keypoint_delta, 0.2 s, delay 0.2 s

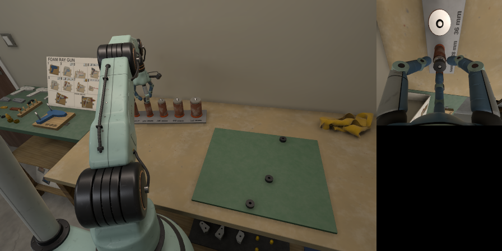R -266 541 937, 1 100 0, -58 0 -81, 38, tips 0 -27 146, 23 13 146, -24 14 147. Base. Camera 664, -6 62 78, 100 9 0

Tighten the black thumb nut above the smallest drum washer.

R500500500493500489507500510t500507500i494497500m507495500 B500500500
